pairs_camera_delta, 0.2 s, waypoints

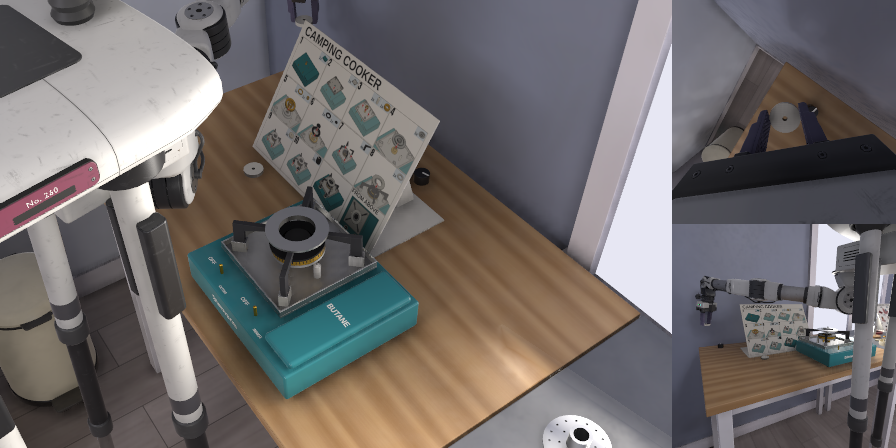R -74 -483 1834, 4 56 83, 99 11 -11, 40. Base. Camera 1089, -1 -72 -70

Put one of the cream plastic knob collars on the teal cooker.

position x=-1 y=+0 z=-1 rotation rx=+0.0 ry=+0.0 rz=-0.1 grip=-10 | base forward=-22 left=-7 turn_left=+2.2
